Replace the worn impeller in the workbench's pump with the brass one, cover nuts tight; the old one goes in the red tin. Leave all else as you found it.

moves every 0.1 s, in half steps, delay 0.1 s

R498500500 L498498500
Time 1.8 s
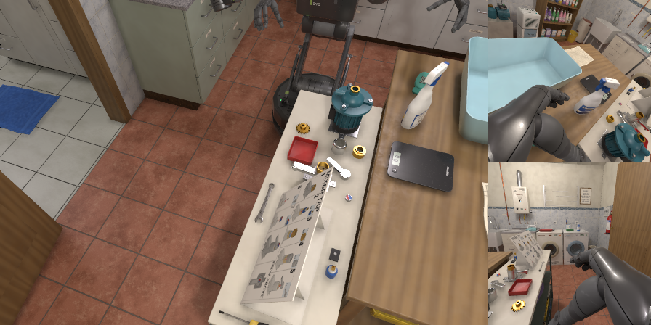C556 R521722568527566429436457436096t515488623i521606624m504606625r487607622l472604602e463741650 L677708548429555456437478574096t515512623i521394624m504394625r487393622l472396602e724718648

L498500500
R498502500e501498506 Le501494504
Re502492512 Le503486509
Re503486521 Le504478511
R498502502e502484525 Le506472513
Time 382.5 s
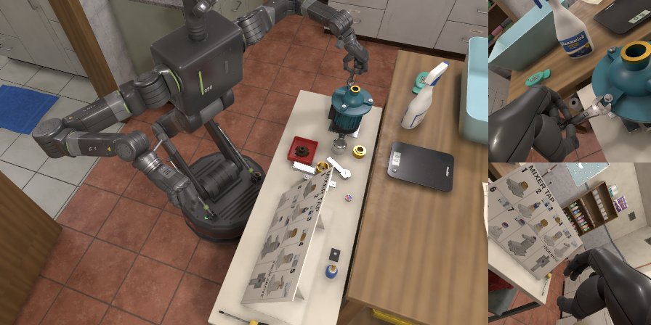C556 R448728368515588455588468466035t515522625i524572626m506572625r490540566l479539560e347710419 L601757531491600495405493531002t517467607i519443609m507457572r490459564l479461558e541721607

hold
L501498494
hold
hold
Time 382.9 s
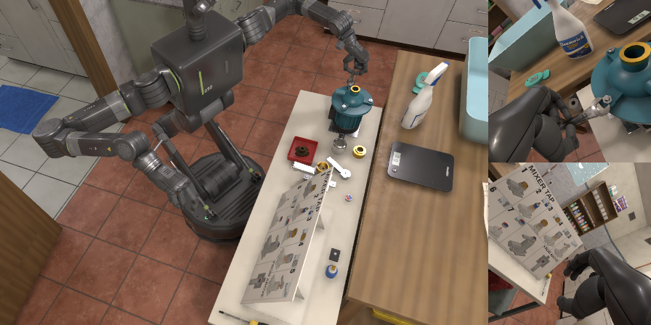C556 R448728368515588455588468466035t515522625i524572626m506572625r490540566l479539560e347710419 L602757531491600495405493532002t517467607i519443609m507457572r490459564l479461558e541720606

hold
L500498502
L501496508
L502494511
L502492511
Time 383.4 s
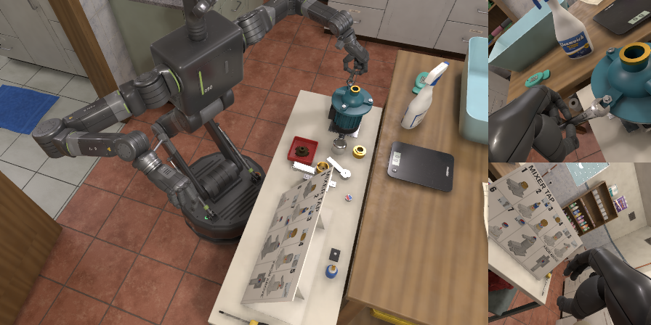C556 R448728368515588455588468466035t515522625i524572626m506572625r490540566l479539560e347710419 L601757531491600495405493532002t517467607i518443609m507457572r490459564l479461558e541721607

L503492509
L503490509
L503486507
L501484506e498510498
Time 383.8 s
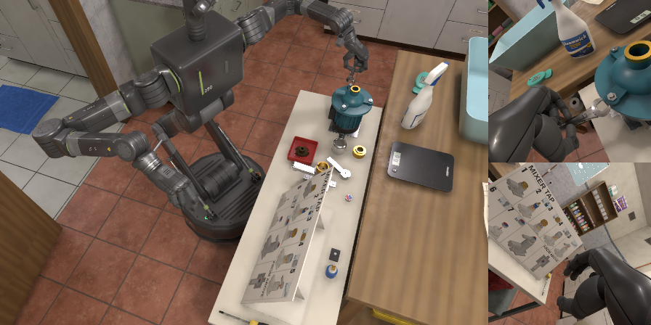C556 R448728368515588455588468466035t515522625i524572626m506572625r490540566l479539560e347710419 L602756533491600495405493532002t517467607i518443609m507457572r490459564l479461558e540721607

hold
L500494500
hold
hold
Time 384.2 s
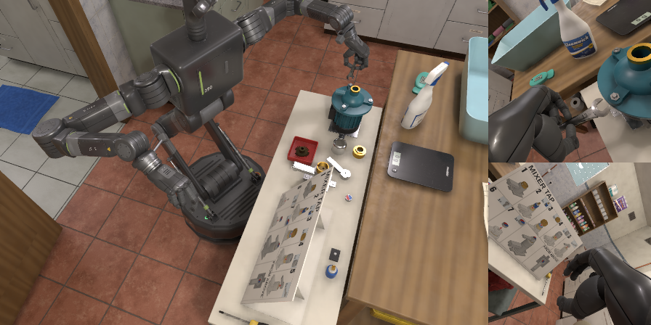C556 R448728368515588455588468466035t515522625i524572626m506572625r490540566l479539560e347710419 L602754534491600495405493532002t517467607i518443609m507457572r490459564l479461558e539723607

hold
L497504493503492509500
L494510489505486517500
L492514487505484519500
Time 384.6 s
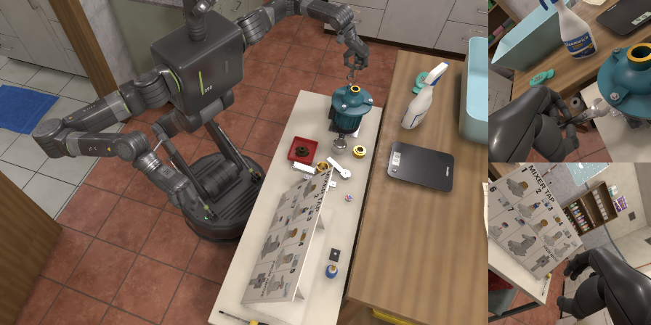C556 R448728368515588455588468466035t515522625i524572626m506572625r490540566l479539560e347710419 L602754534490599495405492530002t517467607i518443609m507457572r490459564l479461558e540722607

L494514489504488515500
L495514491503492507500
L499514494
hold
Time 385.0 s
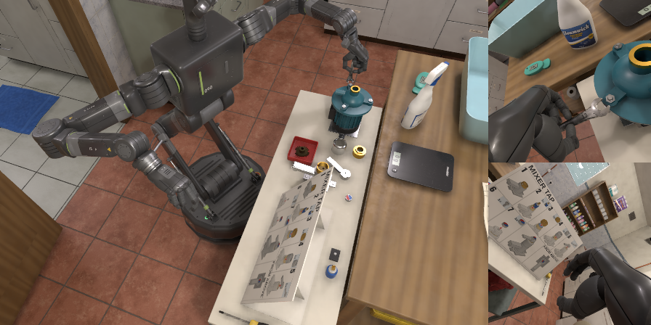C556 R448728368515588455588468466035t515522625i524572626m506572625r490540566l479539560e347710419 L600757532481598496404482522002t517467607i518443609m507457572r490459564l479461558e544719605

hold
L500500498i500499499r500500501
Lt500498500m500500502r500500502l500500502
hold
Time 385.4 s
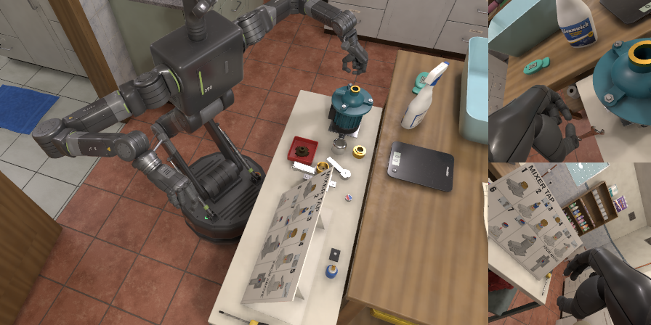C556 R448728368515588455588468466035t515522625i524572626m506572625r490540566l479539560e347710419 L600758532481598497404482521000t517466606i519444608m507457572r490459564l479461558e544718605

Lr500501501
hold
hold
hold
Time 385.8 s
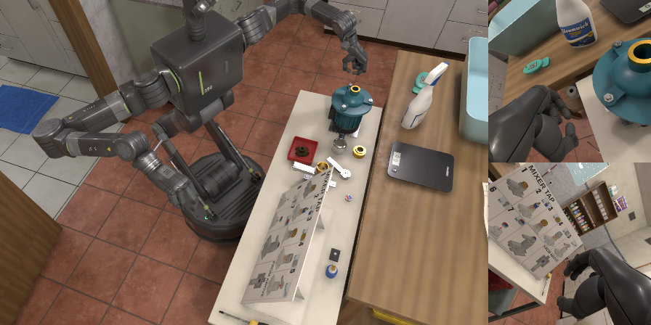C556 R448728368515588455588468466035t515522625i524572626m506572625r490540566l479539560e347710419 L600758532481598497404482521000t517464606i519443608m507457574r491460566l479461560e544719605

hold
hold
hold
hold
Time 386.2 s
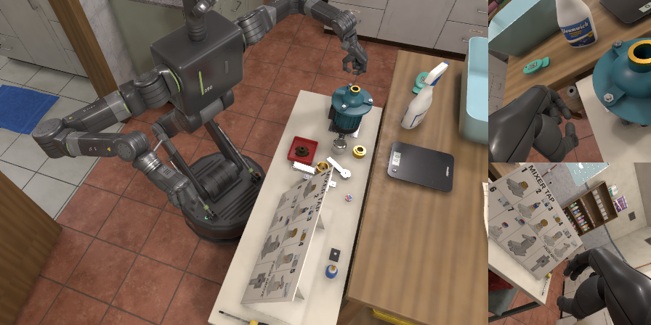C556 R448728368515588455588468466035t515522625i524572626m506572625r490540566l479539560e347710419 L600758532481598497404482521000t517464606i519443608m507457574r491460566l479461560e544719605

hold
hold
hold
hold
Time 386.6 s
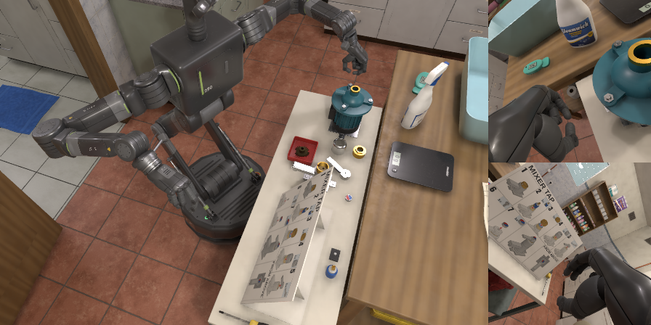C556 R448728368515588455588468466035t515522625i524572626m506572625r490540566l479539560e347710419 L600758532481598497404482521000t517464606i519443608m507457574r491460566l479461560e544719605

L504474511502502486500t500506500i499494500
L506450527502508474500t500509501i499491500
L505444556501536470500i499493500e434550530
L504460578500564476500t500503500
L504482590500586486500e420538532
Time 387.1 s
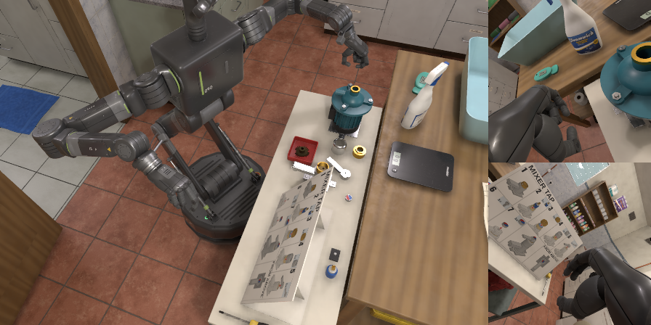C556 R448728368515588455588468466035t515522625i524572626m506572625r490540566l479539560e347710419 L601751537493600499404494529011t517472607i518435608m507457574r491460566l479461560e538722608

L504496590501594494500e444512523
L505504586500598498500e472504512
L503506585500600498500e498504500
L503506583500598498500e519496493
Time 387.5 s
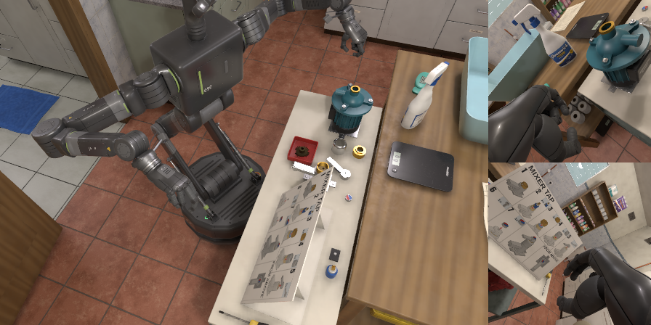C556 R448728368515588455588468466035t515522625i524572626m506572625r490540566l479539560e347710419 L601750554499600500435499576012t517472606i517434608m507457574r491460566l479461560e527727612

L501504583500598500500e536486488
L501504571500586500500
L499502555500568500500
L501502535502544500500
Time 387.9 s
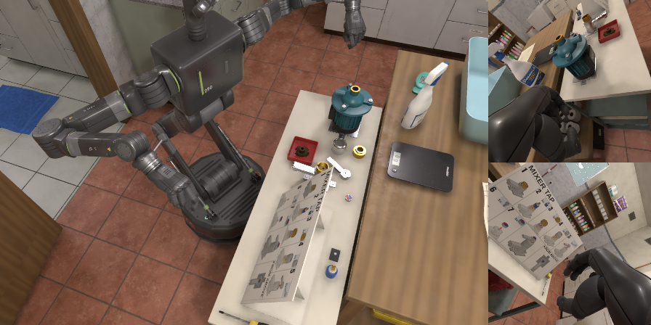C556 R448728368515588455588468466035t515522625i524572626m506572625r490540566l479539560e347711419 L601751570500600499491501600012t517472606i517434608m507457574r491460566l479461560e532726610

hold
hold
hold
L494494513502526502500
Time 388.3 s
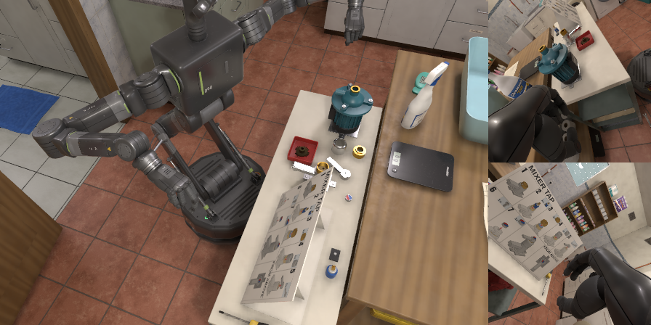C556 R448728368515588455588468466035t515522625i524572626m506572625r490540566l479539560e347711419 L601751574500600499510501599012t517472606i517434608m507457574r491460566l479461560e535723609

L490492527503550507500e530454493
L491492529503556509500e532444491
L495494521501544506500e528450492
L496494515501534506500e518470491
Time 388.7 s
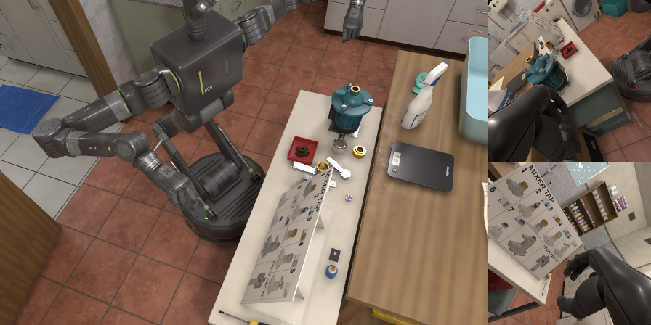C556 R448728368515588455588468466035t515522625i524572626m506572625r490540566l479539560e347710419 L599750578497600501533500594012t517472606i517434608m507457574r491460566l479461560e539717608

L494492515501530504500e517472493
L494494515501530506500e518474491
Re500500500 L494496515501530504500e516466490
Re500502498 L496496515501532504500e516456490
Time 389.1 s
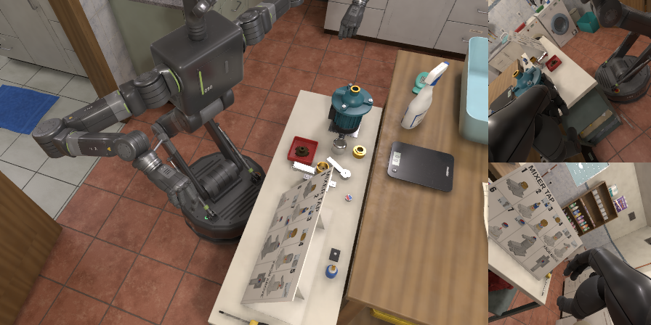C556 R448728368515588455588468466035t515522625i524572626m506572625r490540566l479539560e347710419 L598749582494600502553502585012t517472606i517434608m507457574r491460566l479461560e543711607

L496496515501530504500e514446490
L494496515499528506500e514444488
L494494513499526506500e514448486
L494496513499528506500e515448482
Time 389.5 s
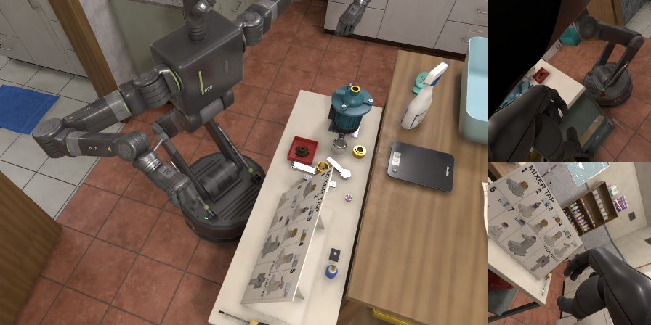C556 R448728368515588455588468466035t515522625i524572626m506572625r490540566l479539560e347710419 L597749585492600503568503573012t517472606i517434608m507457574r491460566l479461560e546702605

L496496514499528504500e515450480
L496496514499528504500e516452478
L496496515499526506500e518454475
L494496513501526506500e516458474
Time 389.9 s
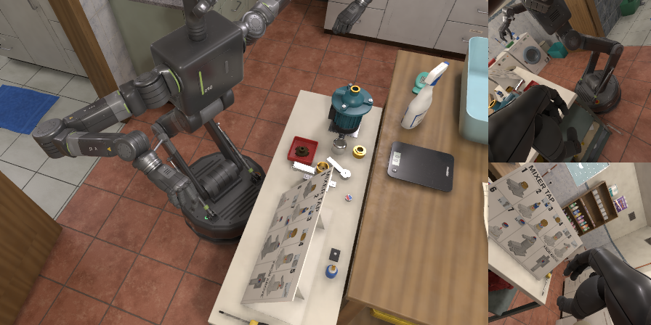C556 R448728368515588455588468466035t515522625i524572626m506572625r490540566l479539560e347711419 L596748588490599503580506560012t517472606i517434608m507457574r491460566l479461560e549693601

L494496515499530506500e515456472
L493494521499538506500e519454467
L490492525496544510500e522454461
L490494525496548510500e522460461
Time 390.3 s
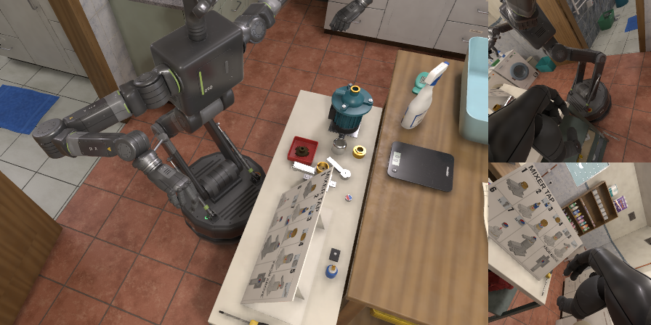C556 R448728368515588455588468466035t515522625i524572626m506572625r490540566l479539560e347711419 L595747592487599505590510542012t517472606i517434608m507457574r491460566l479461560e552685596

L490494525496548512500e516468466
L490494523497542508500
L494494513497526506500
L497498504500512502500
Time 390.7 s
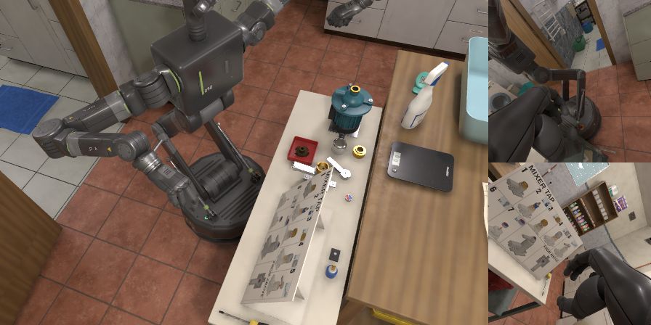C556 R448728368515588455588468466035t515522625i524572626m506572625r490540566l479539560e347711419 L593747597482598506598517514012t517472606i517434608m507457574r491460566l479461560e556678590

hold
hold
L500498498
hold
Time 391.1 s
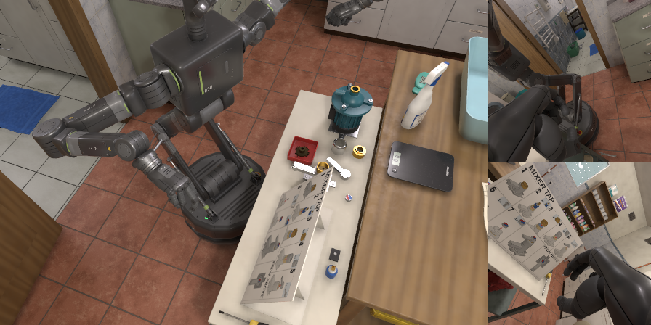C556 R448728368515588455588468466035t515522625i524572626m506572625r490540566l479539560e347711419 L592747597482598507598518508012t517472606i517434608m507457574r491460566l479461560e556678590

R479504503506508499500 L493498493503484494500
R450508510515520496500 L486498484506460487500
R414514517525536496500 L476496474507432479500e459454518
R389518523531548495500 L469496467506412475500e440436521
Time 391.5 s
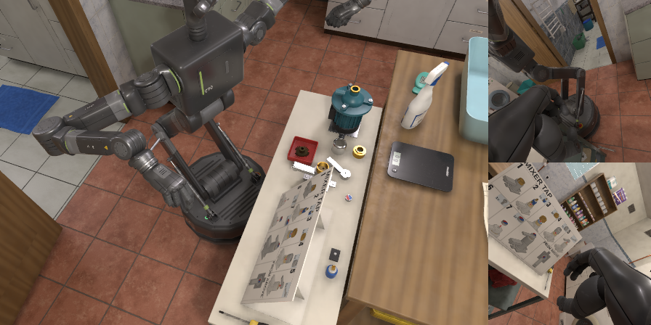C556 R442729369513590459585469457035t515522625i524572626m506572625r490540566l479539560e345712422 L591747596486599507596512523012t517472606i517434608m507457574r491460566l479461560e554676591

R381518526535552497500 L465496464504400472500e421430528
R383518524535550499500 L466496462500398472500e397448550
R403516521530542503500 L469498463498398473500e375480573
R423514516522536503500 L472498461496394477500e357508585
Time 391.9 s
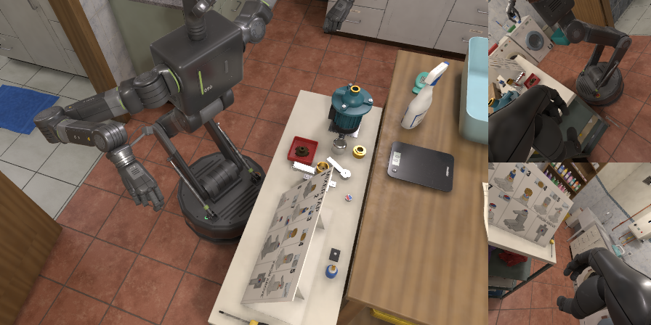C556 R420732375504597477566480427035t515522625i524572626m506572625r490540566l479539560e339716438 L585747589500600506565496576012t517472606i517434608m507457574r491460566l479461560e540665596

R452508509514522504500 L474498461493392483500e354530580
R477504502 L478498462492392489500e358542569
R494500497502504500500 L482498461491392491500e364548553
L484498461491392493500e375544537
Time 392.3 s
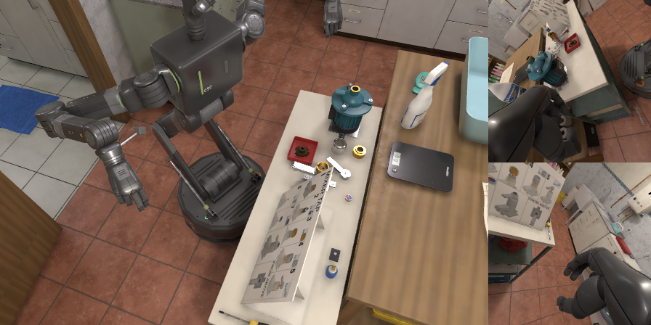C556 R411734377500599484556487418035t515522625i524572626m506572625r490540566l479539560e337717444 L580747583507600505500495600012t517472606i517434608m507457574r491460566l479461560e514669610

R503502496500500500500 L487498466491410494500e400532521
L492496476492438497500e431526513
L495498483494460499500e451548516
L496498487496470499500e455606531
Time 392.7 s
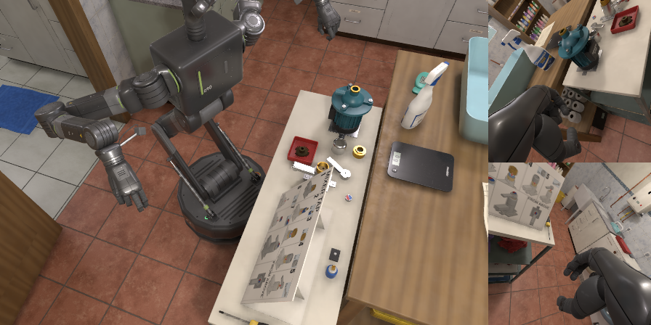C556 R411734377500599484555487418035t515522625i524572626m506572625r490540566l479539560e337717444 L578747577508600504450501587012t517472606i517434608m507457574r491460566l479461560e495675615

L498500489498472500500e458662536
L499498492498470500500e472690526
L499500492498468500500e489698506
Re497502506 L498498488498466500500e511700483
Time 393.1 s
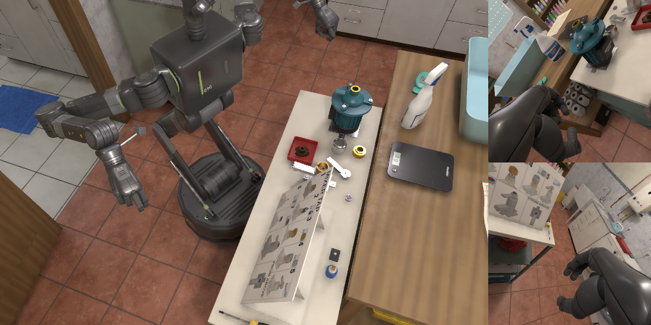C556 R411734377500599484556487418035t515522625i524572626m506572625r490540566l479539560e337717444 L577747576508600503435503576012t517472606i517434608m507457574r491460566l479461560e489700620

L498498486498464498500e533702461
L500498488498470498500e537660455
L501498494500482500500e525590470
hold
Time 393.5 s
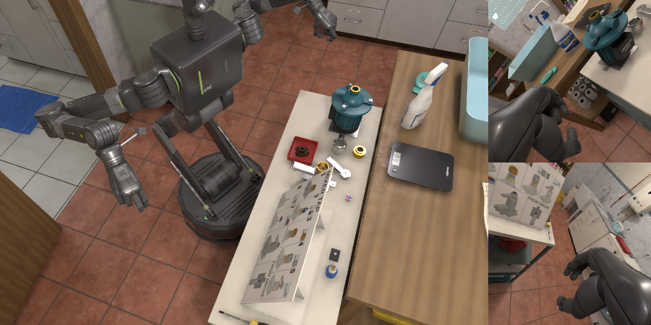C556 R411734377500599484556487418035t515522625i524572626m506572625r490540566l479539560e337717444 L577747574509600503421505561012t517472606i517434608m507457574r491460566l479461560e493735615

hold
hold
hold
hold
R505500497
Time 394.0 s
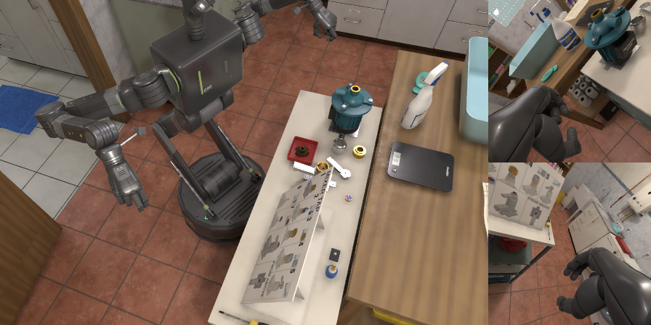C556 R411734377500599484556487418035t515522625i524572626m506572625r490540566l479539560e337717444 L576747574508600504420504560012t517472606i517434608m507457574r491460566l479461560e495739614

R507500497 L504498499
hold
R505500497
hold
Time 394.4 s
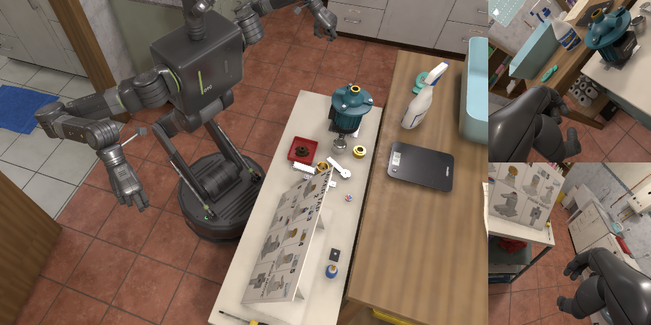C556 R412734376500599484555487418035t515522625i524572626m506572625r490540566l479539560e337717443 L577746574508600504420504560012t517472606i517434608m507457574r491460566l479461560e495738614

hold
hold
B498502501
B492510503
B483520506
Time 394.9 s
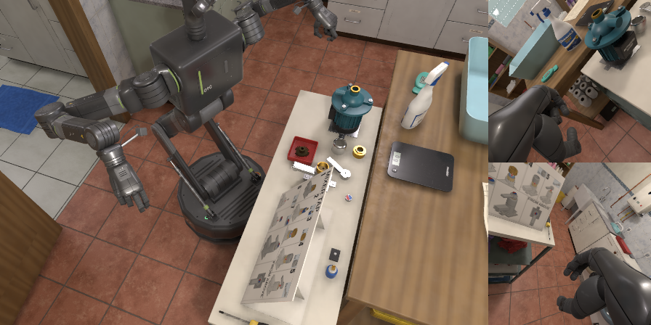C556 R412734376500599484556487418035t515522625i524572626m506572625r490540566l479539560e337716443 L577746574508600504420504560012t517472606i517434608m507457574r491460566l479461560e495738614

L503502507498500500500 B475531510
B468539513
B462546515
B458549516
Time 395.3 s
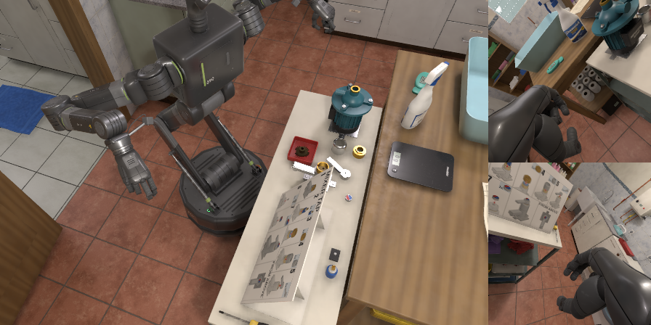C556 R417734390500599484558487419035t515522625i524572626m506572625r490540566l479539560e341717455 L576746591508600504418504558012t517472606i517434608m507457574r491460566l479461560e493739629

B458550516
B459549516
B462546515
B467539513
